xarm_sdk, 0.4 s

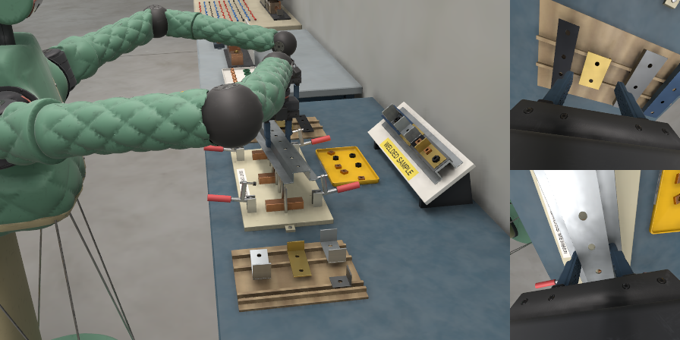R 725 15 147, -1 0 -100, 99 11 -1, 46. L 816 454 108, 0 0 -100, -100 -10 0, 71. Base. Camera 519 -1413 748, 9 90 -43, 99 -11 -4
right.set_servo_cartesian([725.5, 15.4, 147.0, -179.6, 0.1, 96.5])
right.set_gripper_position(354)
left.set_servo_cartesian([816.0, 453.9, 108.0, 179.8, -0.2, -84.4])
left.set_gripper_position(549)
base.move(0.0, 0.0, 0.0)

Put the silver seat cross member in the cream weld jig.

right.set_servo_cartesian([718.4, 38.2, 97.6, -179.7, -0.2, 90.2])
right.set_gripper_position(278)
left.set_servo_cartesian([813.9, 466.7, 81.7, 180.2, 0.1, -89.9])
